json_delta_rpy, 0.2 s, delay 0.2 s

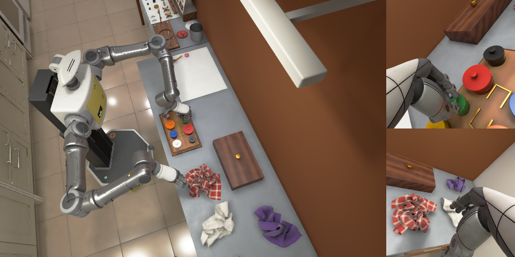R 576 -459 1116, 0 0 -100, 97 -26 0, 104, tips 9 -10 133, 25 112 135, 7 113 135, -11 113 131. L 617 -15 922, 1 3 -100, -100 4 -1, 5, tips 16 -37 134, 26 -59 135, 6 -58 135, -11 -47 60. Base. Camera 723 -833 2366, -3 46 -89, 100 1 -3

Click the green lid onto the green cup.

{"left": {"position": {"x": -0.5, "y": -0.1, "z": -4.2}, "grip": 0.00, "thumb": {"thumb_x": 0.0, "thumb_y": 0.2, "thumb_z": 1.0}}}
